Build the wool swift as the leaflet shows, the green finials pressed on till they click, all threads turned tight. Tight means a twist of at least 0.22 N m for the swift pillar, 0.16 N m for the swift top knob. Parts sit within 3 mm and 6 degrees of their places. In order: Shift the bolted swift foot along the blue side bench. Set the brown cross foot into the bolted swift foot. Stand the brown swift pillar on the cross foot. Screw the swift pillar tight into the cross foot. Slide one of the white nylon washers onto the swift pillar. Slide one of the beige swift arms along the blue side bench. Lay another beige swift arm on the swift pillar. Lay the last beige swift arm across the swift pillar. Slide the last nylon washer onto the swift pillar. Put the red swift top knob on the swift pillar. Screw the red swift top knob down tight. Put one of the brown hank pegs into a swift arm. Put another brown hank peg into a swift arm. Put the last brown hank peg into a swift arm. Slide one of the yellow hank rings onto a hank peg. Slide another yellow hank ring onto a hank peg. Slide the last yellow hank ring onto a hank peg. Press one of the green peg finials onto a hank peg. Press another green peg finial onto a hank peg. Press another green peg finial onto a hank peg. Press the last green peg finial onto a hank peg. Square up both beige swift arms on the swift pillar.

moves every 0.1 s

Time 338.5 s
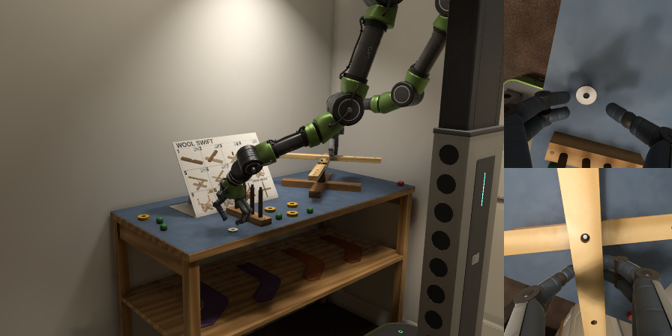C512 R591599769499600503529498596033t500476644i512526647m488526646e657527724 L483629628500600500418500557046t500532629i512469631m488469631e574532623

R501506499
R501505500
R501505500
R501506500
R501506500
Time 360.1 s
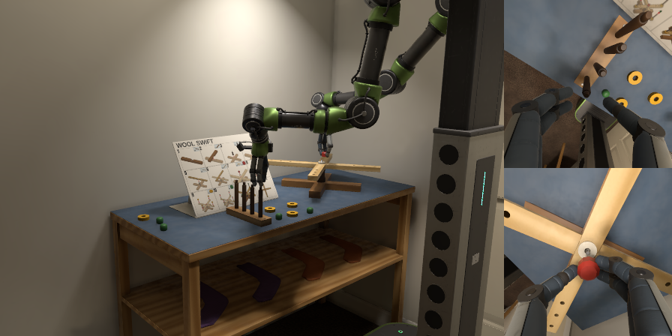C512 R584596773500600500477500597023t500478645i512519647m488519646e642515734 L508597649500600500534499594043t500531646i512470647m488470646e588535625

hold
hold
Ri500490496m500493498
hold
hold
hold
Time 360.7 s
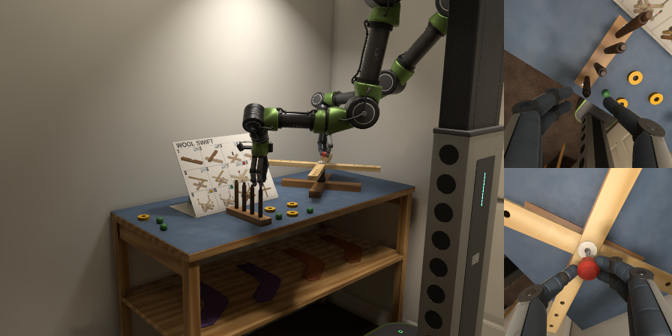C512 R584596773500600500477500597023t500478645i512519646m488519646e642515734 L508597649500600500534500594043t500531646i512470647m488470646e588535625

hold
R503499500 L502499501
hold
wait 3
R501500499
R499501499
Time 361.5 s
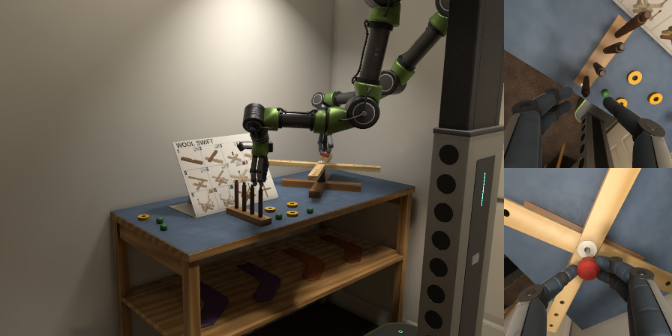C512 R585596773500600500477500597023t500478645i512519646m488519646e642516734 L508597649500600500534500594043t500531646i512470647m488470646e588535625

R497502499
R495503499
R495503498
R494503498
R495504497
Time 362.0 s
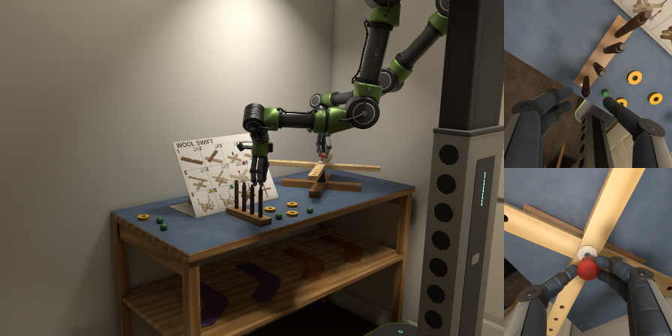C512 R583597773500600500477500597023t500478645i512519646m488519646e640514735 L508597649500600500534500594043t500531646i512470647m488470646e588535625

R495503498501500500500
R496504498i500491497
R498504499
R500505499
R501505500
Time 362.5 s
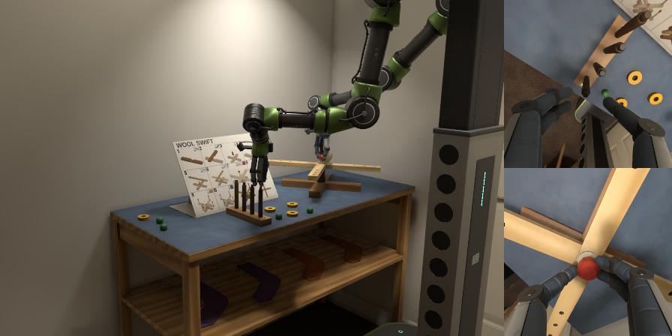C512 R581599772500600501477499597023t500478645i512519646m488519646e638511736 L508597649500600500534500594043t500531646i512470647m488470646e588535625

R502505500
R502505500
R502506500
R502506500
R503505500
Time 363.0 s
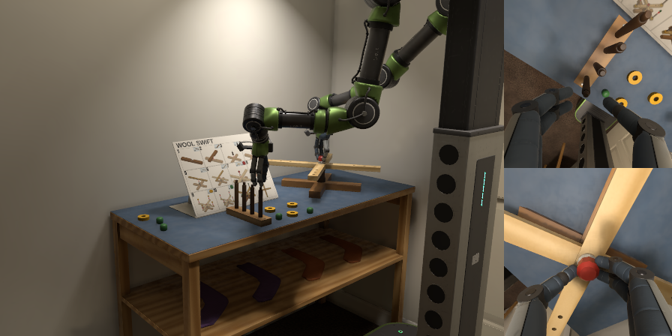C512 R580601773500600501477499597023t500478645i512518646m488518646e636510737 L508597649500600500534500594043t500531646i512470647m488470646e588535625

R502499500
hold
hold
hold
hold
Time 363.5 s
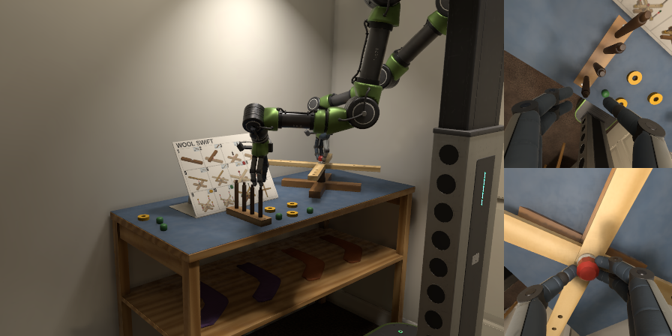C512 R580601773500600501477499597023t500478645i512518646m488518646e636510737 L508597649500600500534500594043t500531646i512470647m488470646e588535625

R503499499
R503499499500505500500
R503500500500517500500
R503500500500533500500
R502501500500552500500
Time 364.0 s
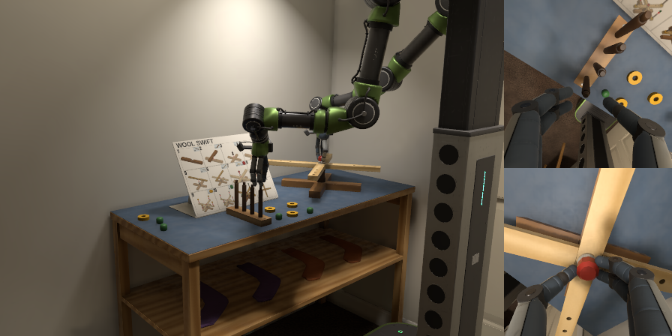C512 R580601773501600502496498600023t500478645i512518646m488518646e639512736 L508597649501600500534500594043t500531646i512470647m488470646e588535625

R503501500500566500500i500493498
R503501500500575501500
R503501500499579501500
R502501500499580501500
R502501500499581501500
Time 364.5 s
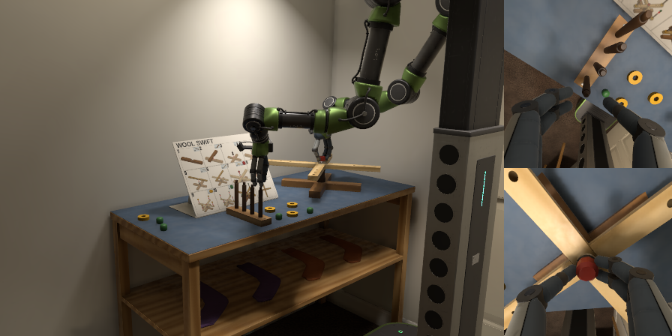C512 R580601773503600501581497558023t500477645i512518646m488517646e653525726 L508597649500600500534500594043t500531646i512470647m488470646e588535625

R503501500500581501500
R503501500501579502500
R503501500501573502500
R502501500501560502500
R501501500501540502500
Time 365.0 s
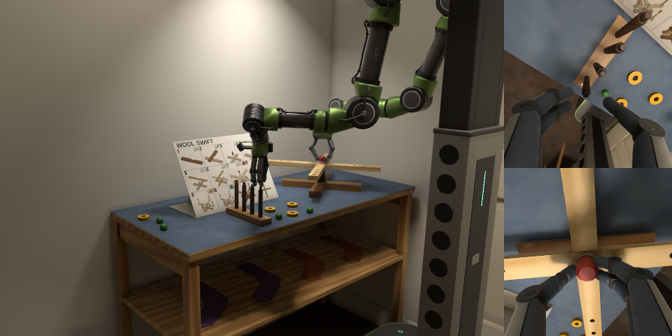C512 R581601773502600499594498467023t500477645i512517646m488517646e662531714 L508597649500600500534500594043t500531646i512470647m488470646e588535625

hold
hold
hold
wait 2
R501499500t500511496
hold
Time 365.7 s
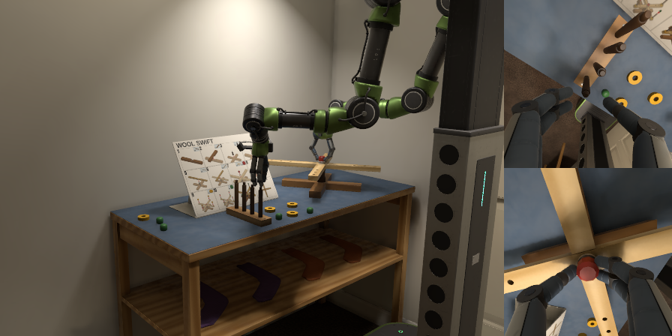C512 R580601773501600499589499455023t500478645i512518646m488518646e663532712 L508597649500600500534500594043t500531646i512470647m488470646e588535625

hold
hold
R502500500500498500500t500507498i500495499m500495499
R502500500500495500500t500502500i500498500m500499500
R502500500500485499500t500499500i500501500m500501500
R502500500499473499500t500498500i500502500m500502500
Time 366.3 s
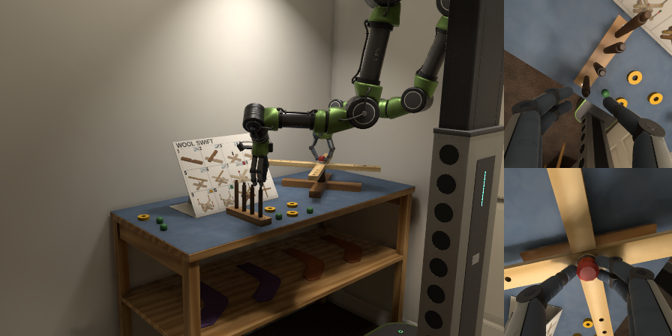C512 R581601773502600499593498463026t500476645i512519646m488519646e663531713 L508597649500600500534500594043t500531646i512470647m488470646e588535625

R502500500499456497500t500497500i500503500m500504500
R501500500499442497500t500496500i500506500m500506500
R500499499500432497500t500495500i500507500m500507500
R499498499501428498500t500495500
R499497499501426499500t500498500i500504500m500504500
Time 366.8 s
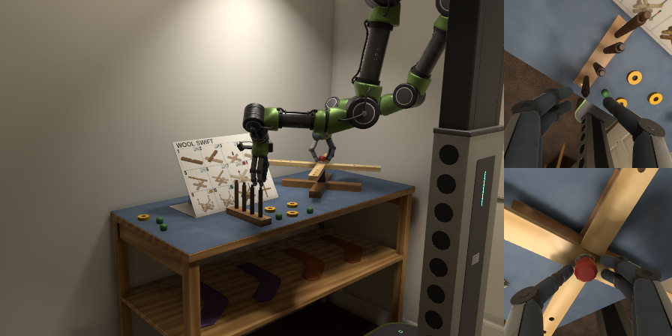C512 R581602773507600503591492540040t500469645i512526646m488526646e657528720 L508597649500600500534500594043t500531646i512470647m488470646e588535625

R499498499501426499500t500501500m500502500
R500498499500425499500
R501498499499425500500
R501498499499425500500
R501498498499426500500
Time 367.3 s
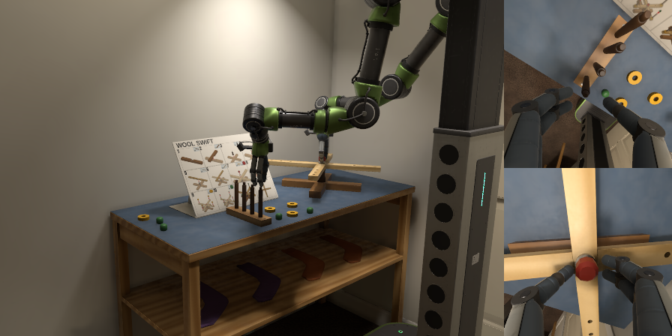C512 R581601773502600509515491598040t500471645i512528646m488528646e646520730 L508597649500600500534500594043t500531646i512470647m488470646e588535625

R501498498499426500500
R502498498499426499500
R502498498499426499500
R502498498499426499500
R502498499499426499500
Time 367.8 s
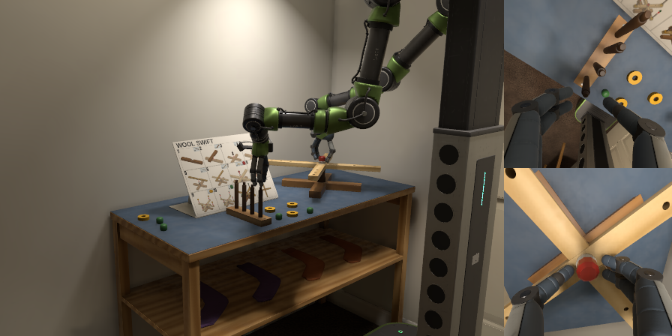C512 R581601773494600507433491573040t500471645i512528646m488528646e636512733 L508597649500600500534500594043t500531646i512470647m488470646e588535625

R502498499499426499500
R503499499500426499500
R503499499500426499500
R503499500500425499500
R503499500500425499500
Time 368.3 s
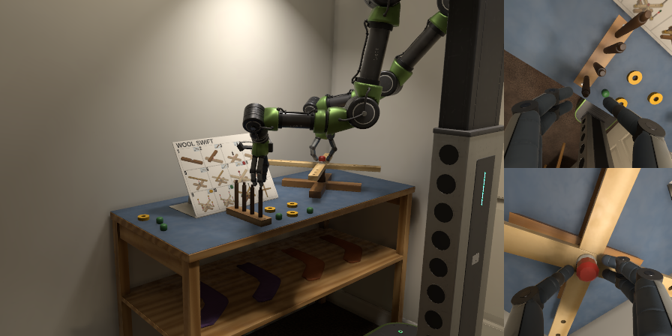C512 R580601773491600499402491484040t500471645i512528646m488528646e637516726 L508597649500600500534500594043t500531646i512470647m488470646e588535625

R503499500501425499500
R503499500501427500500
R503498500501431500500
R502498501501439500500
R502498501501457500500
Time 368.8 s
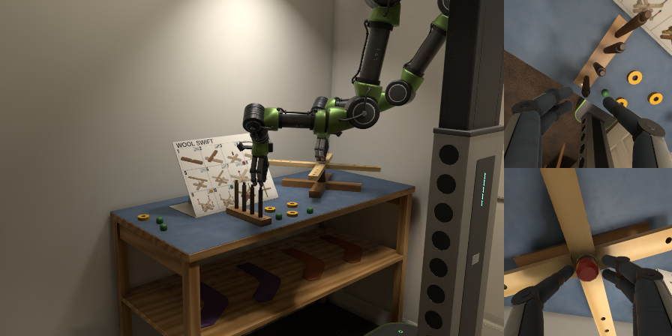C512 R581601773497600492463491408040t500471645i512528646m488528646e648525717 L508597649500600500534500594043t500531646i512470647m488470646e588535625

R502499501
hold
hold
hold
hold
R502499499500502500500t500504500i500496500m500496500
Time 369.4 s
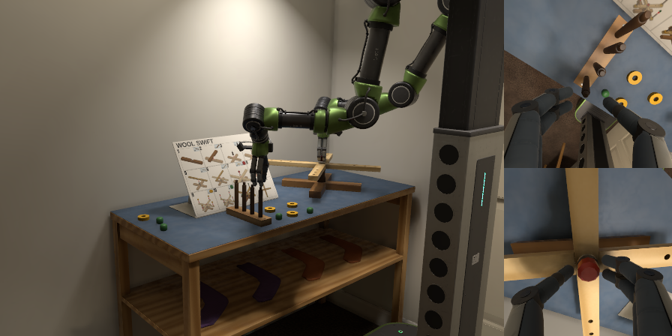C512 R581601773498600492476492403040t500471645i512528646m488528646e650527716 L508597649500600500534500594043t500531646i512470647m488470646e588535625

R502499499500503500500t500511500i500488500m500488500
R501499499500504500500t500511500
R501500500500506500500t500501500i500499500m500499500
R501500499500517500500t500503498i500500499m500499499
R501501499500530500500t500507496i500498498m500496497
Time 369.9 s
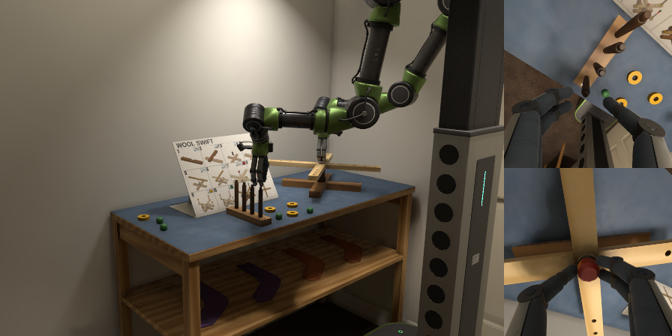C512 R581601773497600492469492405027t500477645i512521646m488521647e650526716 L508597649500600500534500594043t500531646i512470647m488470646e588535625

R501501499500548500500t500510497i500495498m500494498
R502501499500563500500
R502500498500573500500t500509498i500495499m500494499
R502500498500578499500
R501500498500580499500
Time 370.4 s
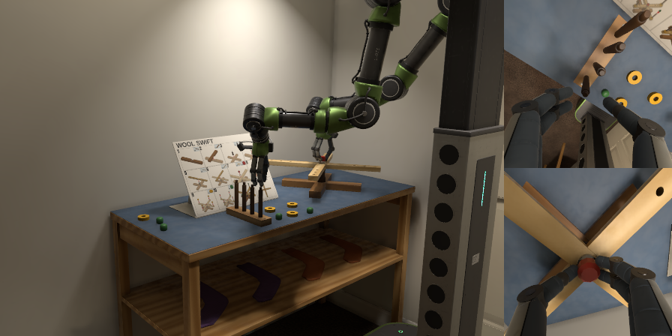C512 R581602773491600497411491456024t500479645i512519645m488520646e640519723 L508597649500600500534500594043t500531646i512470647m488470646e588535625

R501500499500581499500
R501500499499581499500
R501500499499581499500
R501500499499581500500
R501500500499581500500
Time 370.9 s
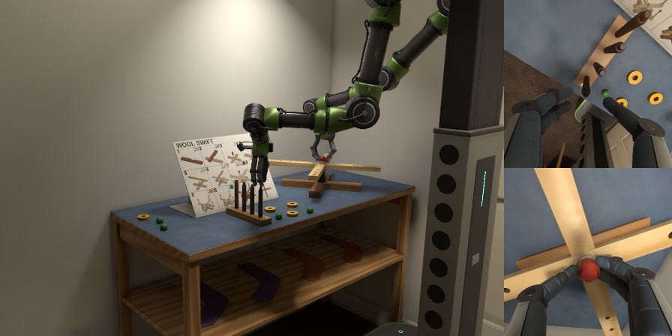C512 R581602772493600506419491557023t500478645i512518645m488519646e635512732 L508597649500600500534500594043t500531646i512470647m488470646e588535625

R501500500499581500500
R501500500499581501500
R501500500499581501500
R501500500499582501500
R501500500499582501500
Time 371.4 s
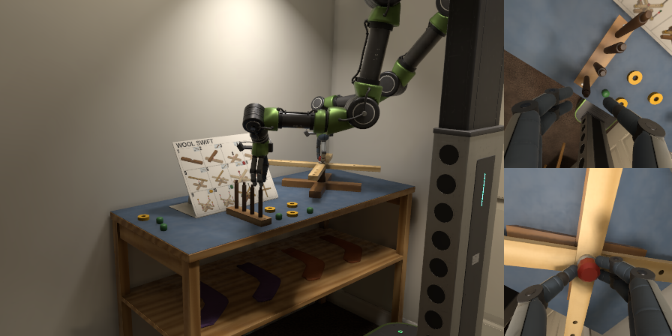C512 R580602772502600510511490599024t500479645i512519646m488520646e644518731 L508597649500600500534500594043t500531646i512470647m488470646e588535625

R502500501499582502500
R502500501500582502500
R502500500500581502500
R503500500500581502500
R503500500500580502500
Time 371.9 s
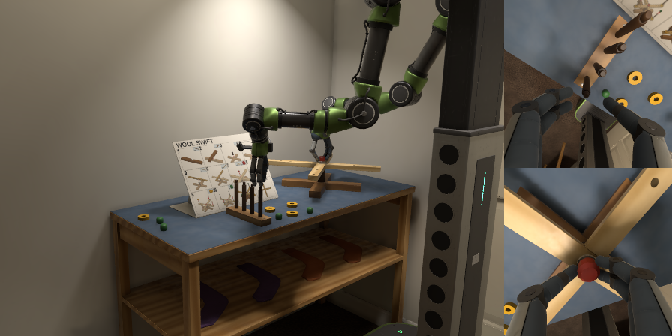C512 R580602773510600503593490536024t500478645i512519646m488519646e655527721 L508597649501600500534500594043t500531646i512470647m488470646e588535625

R503500500501575502500
R502500500501567502500
R501500500501547502500
hold
hold
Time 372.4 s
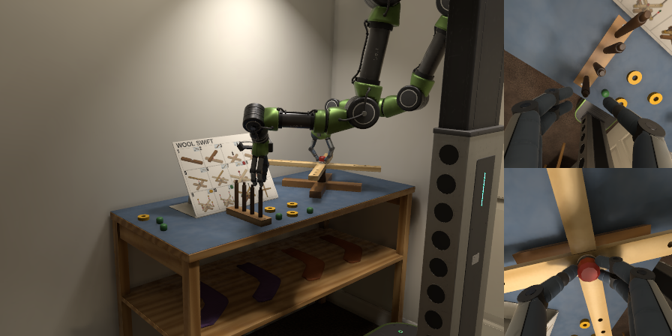C512 R581602773508600496592491461023t500479645i512519646m488519646e660530715 L508597649500600500534500594043t500531646i512470647m488470646e588535625

R501500499501504500500
hold
hold
hold
R502499499500499500500t500507498i500496499m500496499
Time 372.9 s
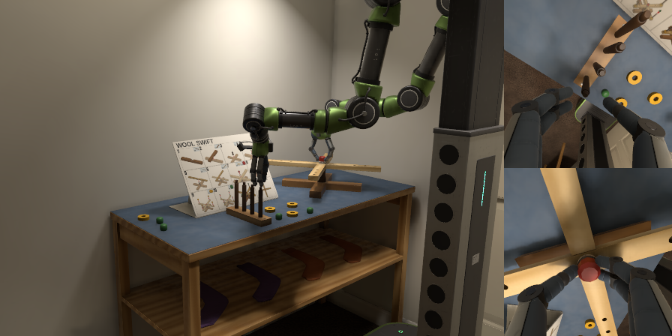C512 R581602773507600496589492456023t500479645i512519646m488520646e660530715 L508597649500600500534500594043t500531646i512470647m488470646e588535625

R502499499500495500500t500502500i500499500m500498500
R501499499500484500500t500499500i500501500m500501500
R501499499500470500500t500498500i500502500m500502500
R501499499500452500500t500497500i500503500m500504500
R501499499500437500500t500496500i500504500m500505500
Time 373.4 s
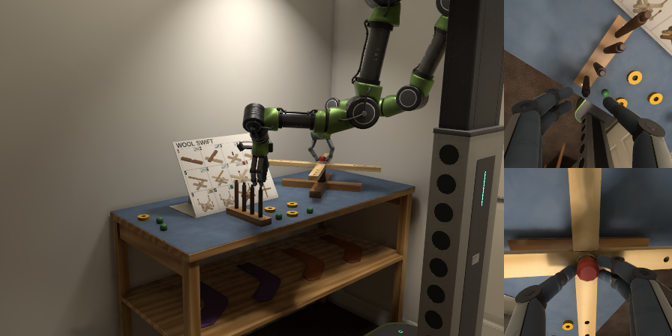C512 R581602772509600499599491488030t500475645i512522646m488522646e659530716 L508597649500600500534500594043t500531646i512470647m488470646e588535625

R501499500499427501500t500495500i500506500m500506500
R500499500499421501500t500495500
R499498500499419502500t500498500i500504500m500503500
R499498499499419502500
R500498499499419501500
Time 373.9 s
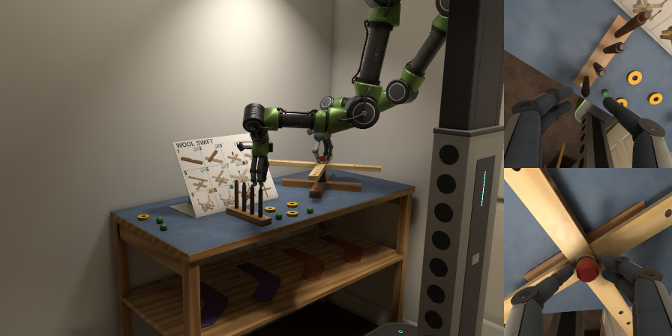C512 R581602773507600507568490573040t500471645i512527646m488527647e652524725 L508597649500600500534500594043t500531646i512470647m488470646e588535625

R501498499499419501500
R501498498498419500500
R501498498498419499500
R502497498498419499500
R502497498499419499500
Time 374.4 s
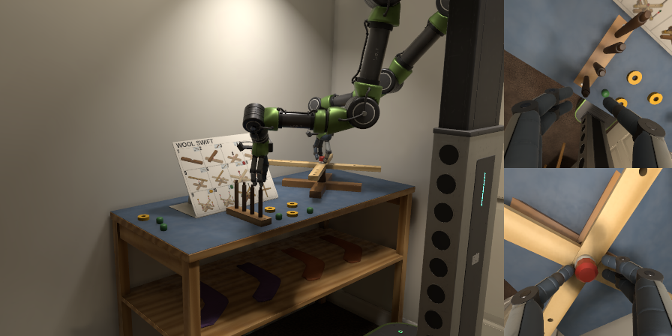C512 R581602773497600509467491594040t500471645i512528646m488528647e639514733 L508597649500600500534500594043t500531646i512470647m488470646e588535625

R502498498499419499500
R502498498499419499500
R503498498499419499500
R503498499500419499500
R503499500500419499500
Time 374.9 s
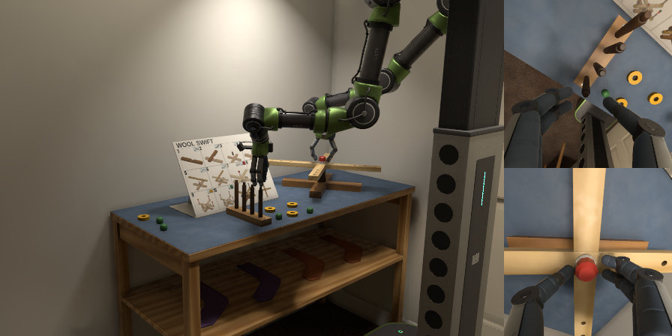C512 R580601773491600501401491504040t500471645i512528646m488528647e635514729 L508597649500600500534500594043t500531646i512470647m488470646e588535625

R503499500501419499500
R503499500501419499500
R503499500501420499500
R503498501501425499500
R503498501501434499500
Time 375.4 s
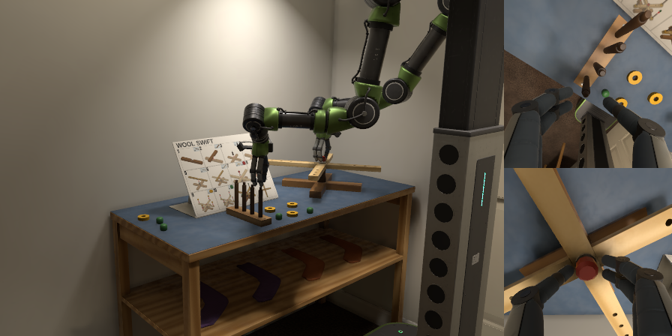C512 R580601773495600492447491415040t500471645i512528646m488528647e645523719 L508597649500600500534500594043t500531646i512470647m488470646e588535625

R503498501501454499500
R502499500501474500500
hold
hold
hold
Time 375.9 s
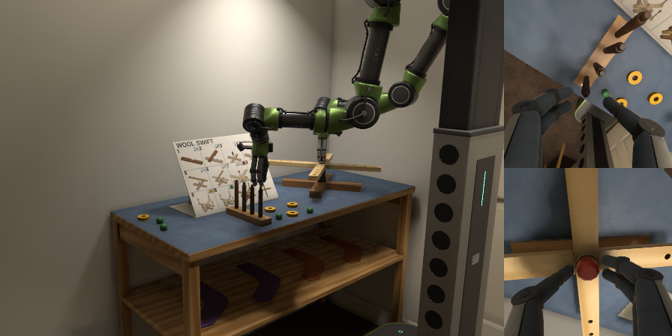C512 R581601773498600492476492403040t500471645i512528646m488528647e650526716 L508597649500600500534500594043t500531646i512470647m488470646e588535625

hold
R502499500500502500500t500504500i500497500m500496500
R502499500500503500500t500511500i500489500m500488500
R502499500500504500500t500511500
R501500500500506500500t500502500i500499500m500499500
R501500499500517500500t500502499i500501500m500500499
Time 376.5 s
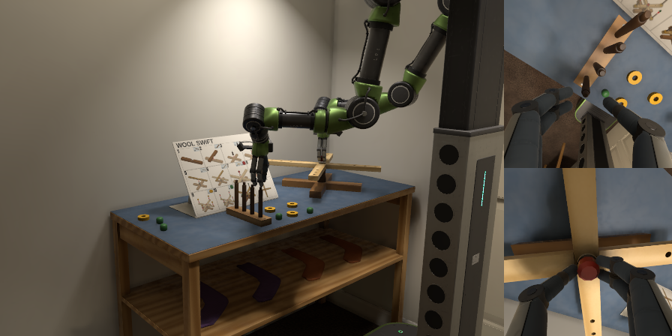C512 R581601773498600492472492404026t500478646i512520647m488520647e650526716 L508597649500600500534500594043t500531646i512470647m488470646e588535625

R502501499500530500500t500506497i500498499m500497498
R501501499500548500500t500509496i500494498m500494497
R502501498500563500500i500495498m500495498
R502500498500573500500t500510497i500494498m500493498
R502500498500578500500i500495499m500494499
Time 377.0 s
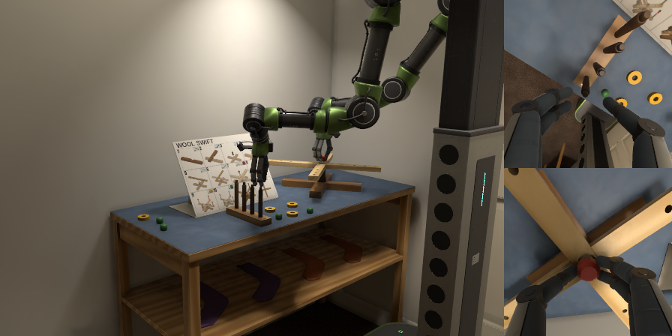C512 R581602773493600494429491431024t500478644i512519645m488519645e642521721 L508597649500600500534500594043t500531646i512470647m488470646e588535625

R501499498500580499500
R501499498500581499500m500495499
R501499498499581499500
R501500498499581499500
R500500498499581500500
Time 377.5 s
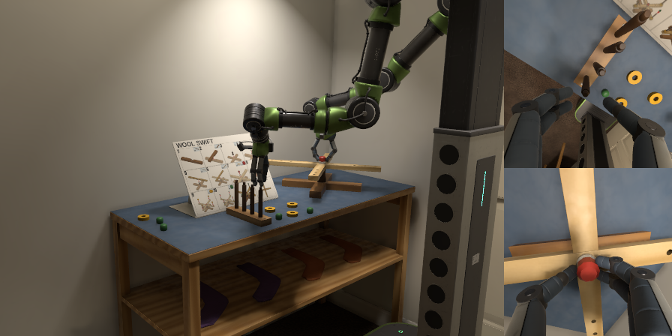C512 R581602773492600505408491539023t500478644i512519646m488518645e635513730 L508597649500600500534500594043t500531646i512470647m488470646e588535625

R500499499499581500500
R500499499499581500500
R499499499499581501500
R499500500499581501500
R499500500499581502500
